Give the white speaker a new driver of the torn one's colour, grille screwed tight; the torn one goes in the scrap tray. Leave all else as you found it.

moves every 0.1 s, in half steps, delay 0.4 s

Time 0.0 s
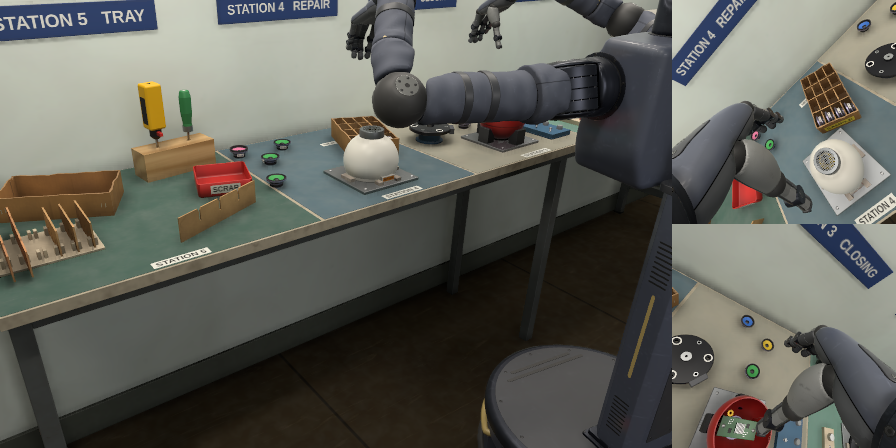C527 R606566663500600500459500591096t515488623i521606624m504606625r487607622l472604602e691550640 L525562578500600500541500409096t515512623i521394624m504394625r487393622l472396602e529565494

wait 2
Li501500500r500511501l500502501
Li502500500m501500500r500542494l502524507
Li502500500m502500500r502563467l506554496
Lr503551448l507561468
Lr502523457l505538455
Ll501510466
Ll500499484
Lt500499500i501502501m500501500r500499495
L500506500500506500500t500491501i501512501m500509500l501500496
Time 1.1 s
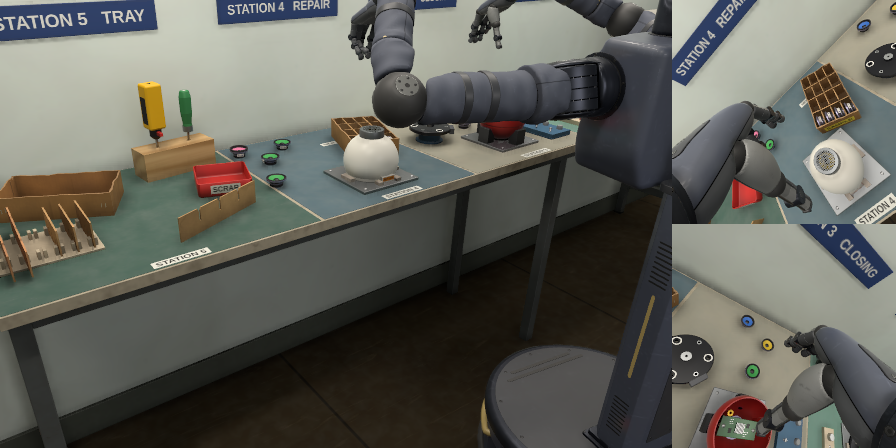C527 R606566663500600500459500591096t515488623i521606624m504606625r487607622l472604602e691550640 L525562578500600500541500409096t515512623i523394624m506394625r489457591l477451597e529565494

L500518502500514500500t500489501i500514501m500512500
L500540506500522500500t500486501i500512500m500512500
L499562510500530500500t500497501i500498500m500501500
L497580512500534500500t500485501i500505501m500507500r500500498l500500499
L497594512500534500500t500497500i500503500m500504500r501500500l500500501
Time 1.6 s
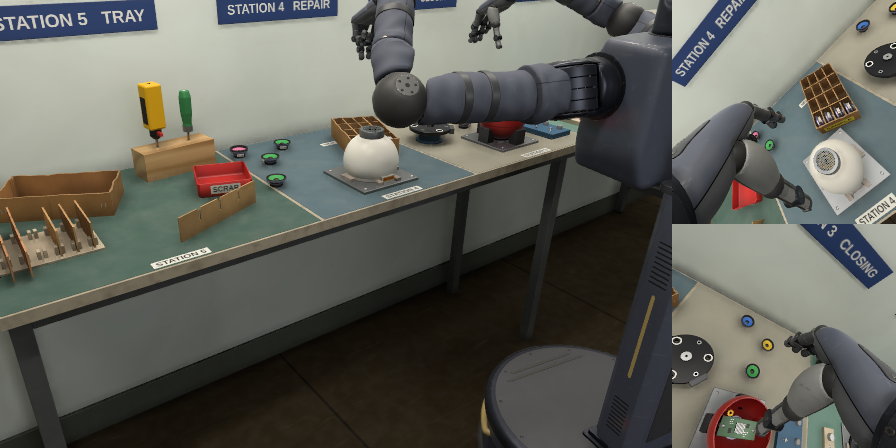C527 R606566663500600500459500591096t515488623i521606624m504606625r487607622l472604602e691550640 L525563578500600500539500408096t515510624i524399626m506396625r490460567l479461561e529565494

L497594512502534500500t500500499i500502499m500505500r500500501l500500501
L497586510502534500500t500504499i500497499r500500501
L498566506500530500500t501486499i499505500m500509499r500500498l500500498
L500544502500524500500t500499500i500501500m500501500r500500499l500500499
L500522500500514500500i500501500
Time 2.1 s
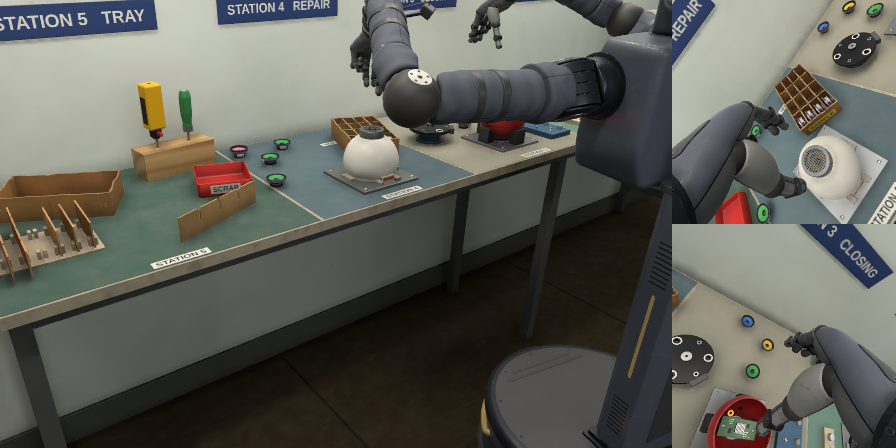C527 R606566663500600500459500591096t515488623i521606624m504606625r487607622l472604602e691550640 L524581580500600499513499401066t515492625i524411626m506410625r490460565l479461559e533562483

L500508498500506500500r500500501l500500501
hold
hold
hold
L502508500
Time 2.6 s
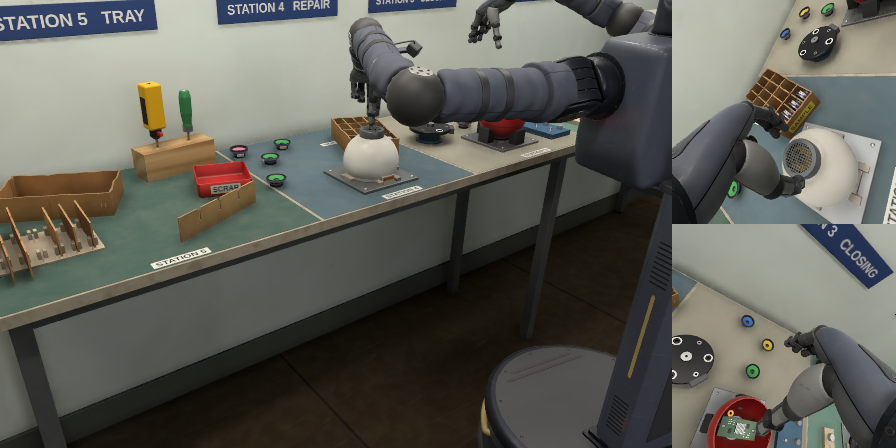C527 R606566663500600500459500591096t515488623i521606624m504606625r487607622l472604602e691550640 L524597582500600500489500401064t515492625i523412625m506413625r490460565l478461559e534561481

L502518500
L500526500
L500530500
L502528500
L502520500
L500510500
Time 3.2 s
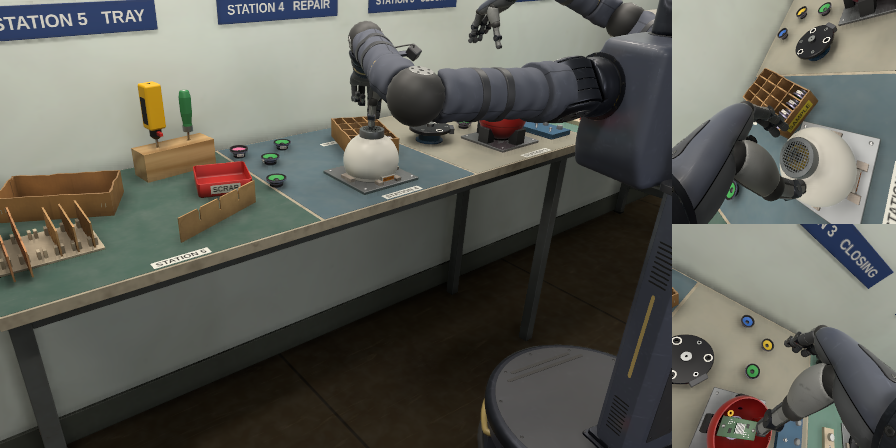C527 R606566663500600500459500591096t515488623i521606624m504606625r487607622l472604602e691550640 L524599582500600500488500401068t515495625i524412625m506412625r490460566l478461560e534561481

hold
hold
Lt500496500i500504500m500504500
Li500505500m500505500
Lt500495500i500505500m500505500
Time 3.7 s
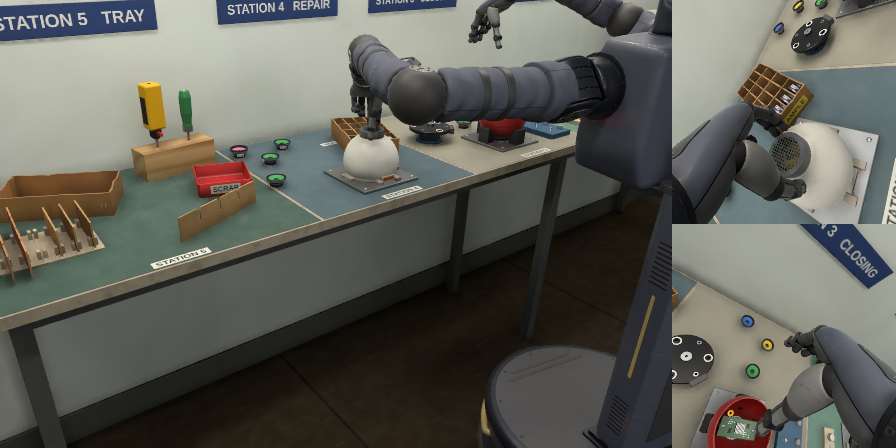C527 R606566663500600500459500591096t515488623i521606624m504606625r487607622l472604602e691550640 L524605582500600500488500401068t515495625i524412625m506412625r490460566l478461560e534560481

Lt500496500i500505500m500505500
Lt500496500i500505500m500505500
Lt500496500i500505500m500505500
Lt500498500i500501500m500502500
Lt501489499i500505500m500505499r500500498l501500498
Lt501480498i499508499m500509498r500500497
Lt501478497i499510499m500510498l501500497
L500500500500496500500t501477496i499512498m500513497r500500497
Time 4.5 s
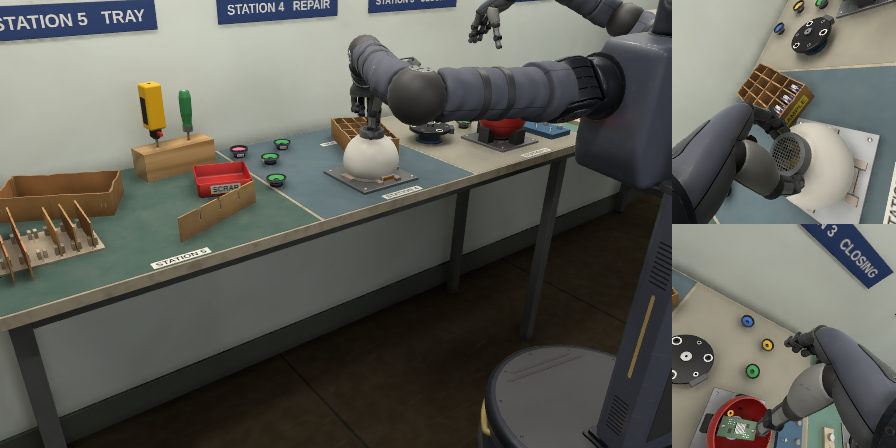C527 R606566663500600500459500591096t515488623i521606624m504606625r487607622l472604602e691550640 L524605582500600500488500401055t515489625i524419626m506419626r490460566l478461560e534560481

L500500500500480500500r500500497l501500497
L500500500500460500500r500500497
L500500500500438500500r500500497l500500498
L500500500500422500500r500500497l500500498
L500500498500414500500
L500500500500410500500r499499498l500499498
